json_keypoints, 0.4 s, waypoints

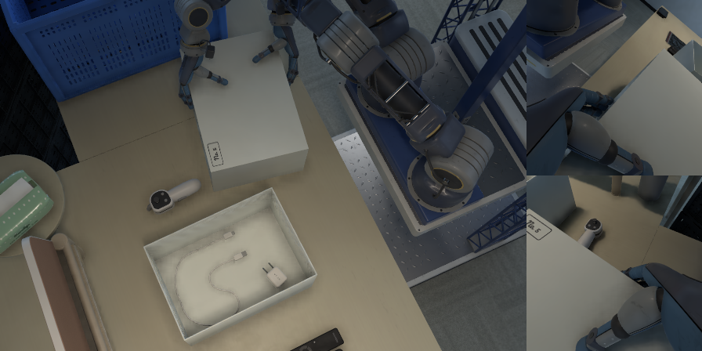R 637 -282 161, -38 53 -76, 90 2 -44, 81, tips 13 -11 103, 18 92 103, 3 94 104, -11 93 101. L 467 -277 154, 83 42 -36, 56 -65 52, 81, tips 14 11 103, 18 -92 103, 3 -94 104, -11 -93 101. Camera 815 407 1550, -15 -30 -94, -91 41 1
{"right": {"points": [683.5, -345.6, 251.7, 592.3, -282.9, 183.3, 682.5, -281.0, 138.7], "thumb": [13.0, -10.8, 103.2], "index": [17.9, 92.1, 103.1], "middle": [3.5, 93.7, 104.4], "ring": [-10.5, 93.4, 101.1]}, "left": {"points": [367.5, -328.0, 197.7, 495.2, -309.9, 180.0, 439.1, -244.6, 128.0], "thumb": [13.7, 10.5, 103.1], "index": [17.7, -91.6, 103.2], "middle": [2.7, -93.7, 104.0], "ring": [-11.0, -92.5, 101.3]}}

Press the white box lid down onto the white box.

{"right": {"points": [682.0, -344.9, 291.8, 592.7, -282.1, 223.0, 677.1, -280.1, 180.4], "thumb": [12.5, -10.3, 103.3], "index": [17.0, 85.4, 105.3], "middle": [3.5, 82.9, 105.5], "ring": [-10.5, 84.6, 103.3]}, "left": {"points": [369.9, -327.3, 238.4, 496.6, -308.4, 220.9, 443.8, -245.6, 170.8], "thumb": [10.7, 10.4, 103.2], "index": [17.5, -86.2, 105.4], "middle": [3.5, -83.5, 106.2], "ring": [-10.1, -86.3, 103.4]}}
